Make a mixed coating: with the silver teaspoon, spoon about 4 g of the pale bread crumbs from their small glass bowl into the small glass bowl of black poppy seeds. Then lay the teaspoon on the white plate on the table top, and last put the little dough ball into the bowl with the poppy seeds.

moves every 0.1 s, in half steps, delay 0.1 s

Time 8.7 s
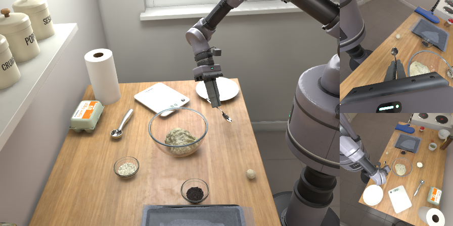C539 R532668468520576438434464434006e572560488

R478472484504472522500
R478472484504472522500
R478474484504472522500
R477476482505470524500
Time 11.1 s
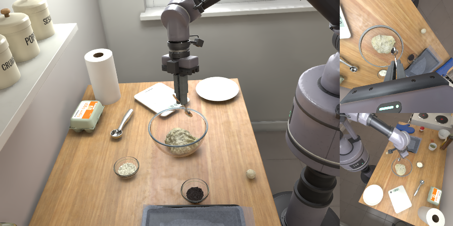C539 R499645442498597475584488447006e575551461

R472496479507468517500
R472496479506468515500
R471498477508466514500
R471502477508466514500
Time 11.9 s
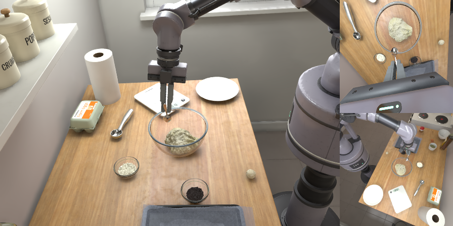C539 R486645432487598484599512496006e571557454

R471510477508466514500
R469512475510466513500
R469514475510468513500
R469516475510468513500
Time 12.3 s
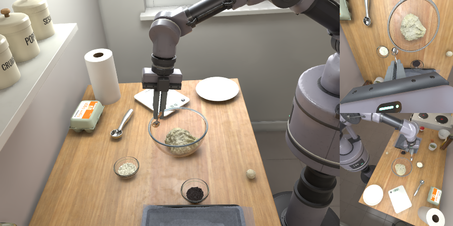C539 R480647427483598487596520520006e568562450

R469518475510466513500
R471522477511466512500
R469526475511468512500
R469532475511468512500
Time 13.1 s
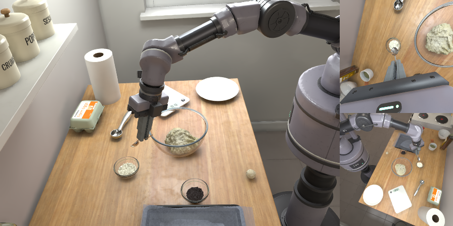C539 R468661417474596492570525567006e560581442

R484566489505484504500
R494550495503494500500
R499524498
R499508498500500500500
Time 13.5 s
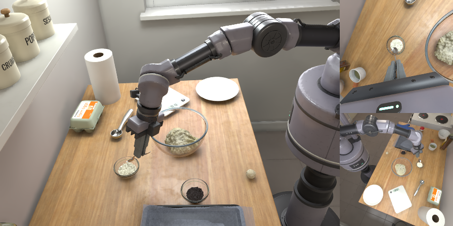C539 R465674414473596494563522575006e558590440

hold
hold
R500510500
R499524498
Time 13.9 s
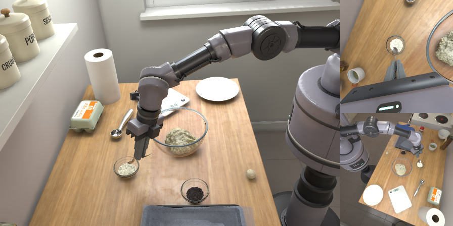C539 R465675414473596493563523575006e557591440

R496540495498500501500
R495548494
R495542496
R496530501
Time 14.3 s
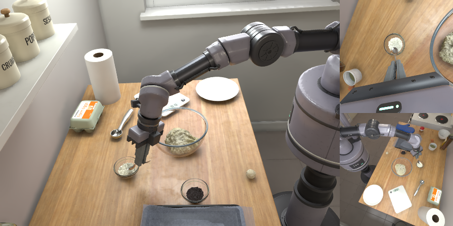C539 R464684413473596493563523574006e556598440

R497522502508496504500
R496518501516492508500
R494514499522488509500
R492512503524488509500
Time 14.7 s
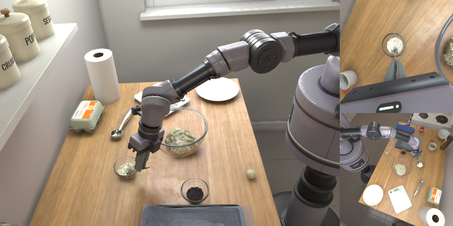C539 R463688414470595499559520579006e557601437

R489512506527488510500
R488510504527490510500
R491508502527490510500
R492506503527492513500
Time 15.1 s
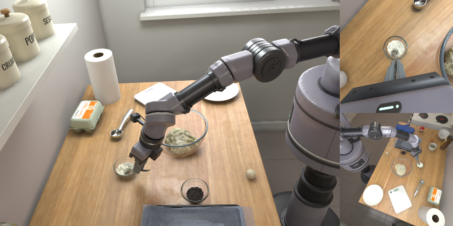C539 R461691414463592514550507586006e558606432

R494504502524496519500
R496504501521500525500
R497502500517500527500
R500500500515500526500
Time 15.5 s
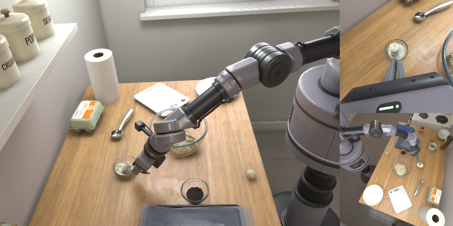C539 R460692415449582528548500588006e561603426

R503500500515502526500
R506498501516502528500
R508498501516500528500
R508496501515500526500
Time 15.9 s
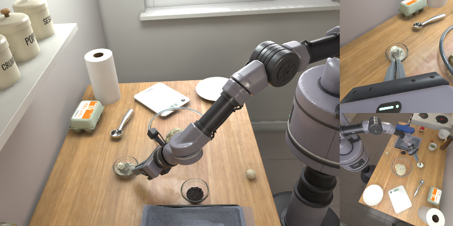C539 R461691415434566536548500588006e563601422

R508492501513500525500
R508490501513500520500
R506492501507500512500
R501496502504502505500
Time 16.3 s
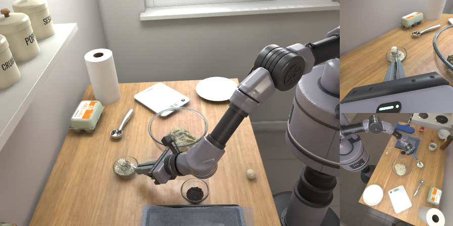C539 R463690415425551541548500588006e565602419

hold
R500500500
hold
hold
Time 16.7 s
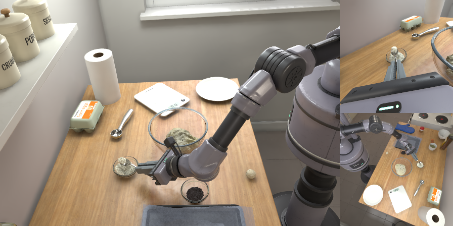C539 R463690415424550542548500587006e565603418

hold
R506496498500498500500
R515492496500496500500
R527488493499494498500
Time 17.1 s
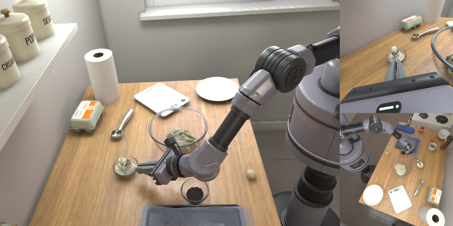C539 R463689415424550541547500588006e566600418

R540488487498490497500
R554488482499486496500
R563490481499484496500
R571492478499484496500
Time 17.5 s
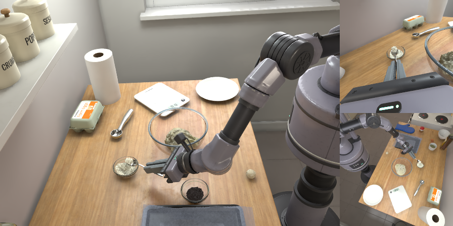C539 R473686412421552533539500592006e569587417

R575492477499482496500
R576494478499482496500
R578496477499480496500
R578496477499480496500
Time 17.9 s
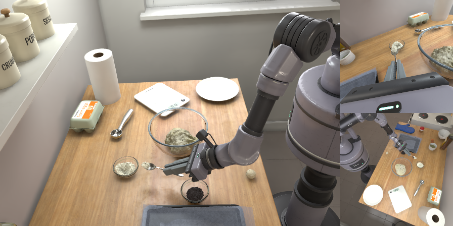C539 R490685407419554522526500597006e576576415

R578498477498478494500
R578500477500478493500
R578502477501476494500
R573504478499476496500
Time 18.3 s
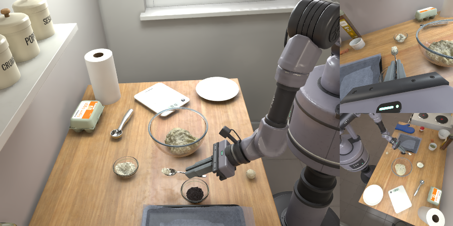C539 R507684402418557508509500600006e582569413

R569506479499478496500
R559508482499482496500
R546508485500484497500
R532508489500488497500
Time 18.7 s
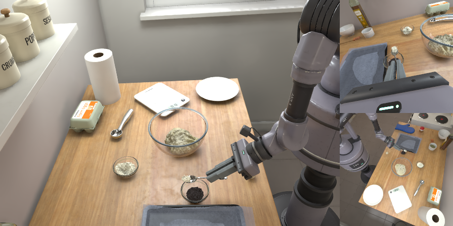C539 R521685398420559495494500600006e586566411

R520510493500492497500
hold
R503502500
hold
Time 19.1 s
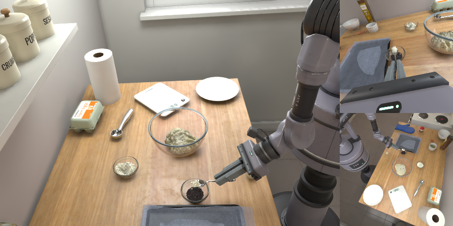C539 R525687397421561491489500599006e586566410

hold
hold
hold
R500496497501504492500
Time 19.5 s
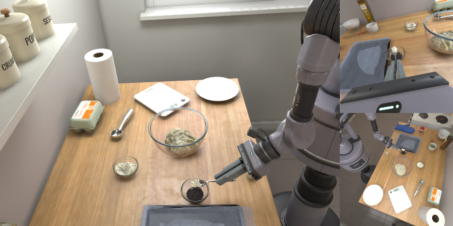C539 R525687397421561491489500599006e586566410

R501492494501510482500
R501488492503512473500
R501486492502512469500
R501488492500512470500
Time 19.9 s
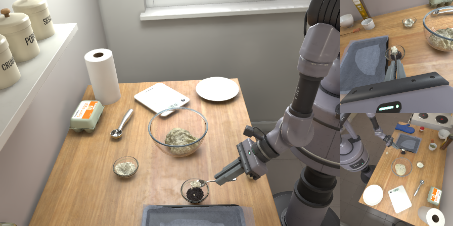C539 R525685396430571497496499600006e589559414

R500490490499510476500
R498492491499510478500
R498494494499508481500
R498494497500508483500
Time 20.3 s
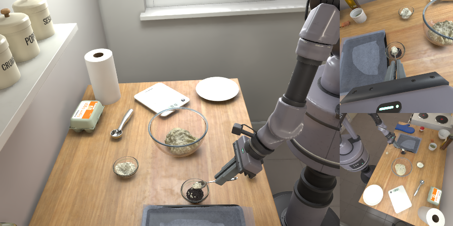C539 R525683394445584502504500600006e589555418

R498494497498508484500
R498494497498508484500
R498494497499506486500
R498494497498506484500
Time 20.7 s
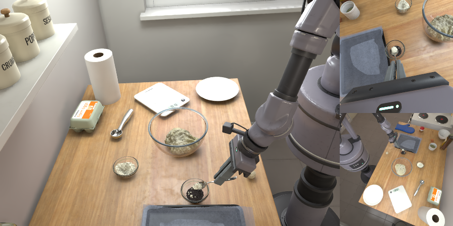C539 R524682393454589504509500600006e588554420

R498496497498508484500
R496496498499508481500
R493494498497508480500
R493492498496510478500
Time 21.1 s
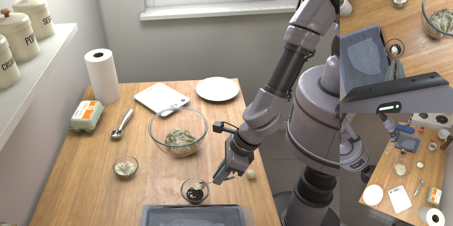C539 R523680392466594505514500599006e586556422

R493492498495512474500
R490492497493512470500
R488492497492514469500
R486492498491514467500
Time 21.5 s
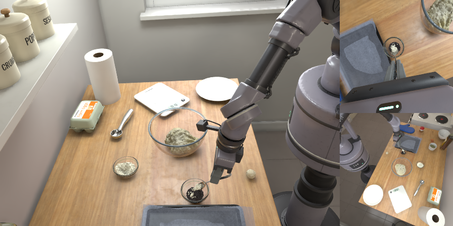C539 R521678392486599504523500597006e580560424

R484492499489514468500
R482492503489514468500
R481492504489514468500
R481494504487514470500
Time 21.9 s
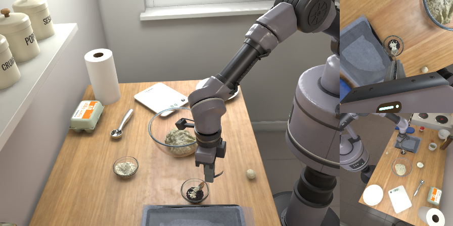C539 R518676392511599497534500594006e570571428

R482494506486514471500
R485496506487514472500
R488498507489512478500
R494500505493506488500
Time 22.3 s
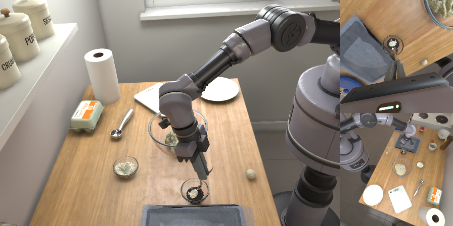C539 R514675393530594485543500590006e562585432

hold
hold
hold
R491494504502502503500
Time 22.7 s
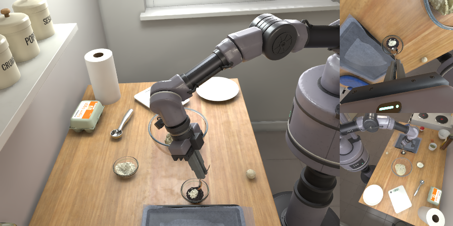C539 R514675393533593483545500589006e561587433

R478488511503504508500
R458486521504508515500
R437488529504512522500
R420492540506514528500
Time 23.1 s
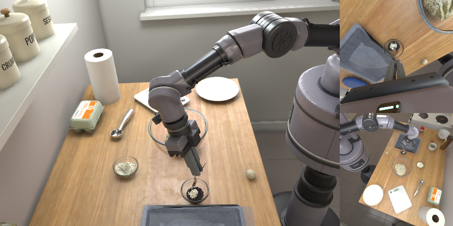C539 R507673396525595483549502587006e561584435

R407494546507516532500
R403496547508518534500
R401498548509518536500
R400502547509518536500
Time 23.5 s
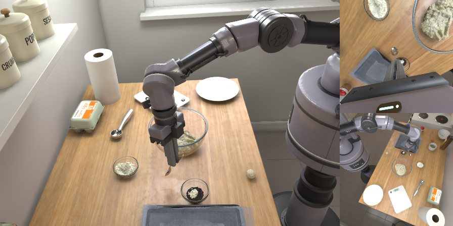C539 R487672406502599486558510581006e560584439

R403506547508516534500
R413516544505516531500
R427524536502516526500
R461540524494516512500
